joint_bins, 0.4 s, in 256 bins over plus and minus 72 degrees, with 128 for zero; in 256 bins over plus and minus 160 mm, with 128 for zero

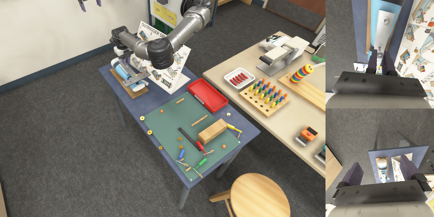R joints 132 74 -122 127 -76 91 -41, 380 -360 341, 0 0 -100, -100 -1 0, 94. L joints 88 22 -102 115 83 -80 0, 408 26 172, 0 0 -100, -100 7 0, 16. Torso joints 358. Base. Camera 817 871 927, -38 -46 -80, -77 64 -1

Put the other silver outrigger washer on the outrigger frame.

128 128 128 128 128 128 128 255 127 128 127 128 126 129 128 0 128 128 128 128
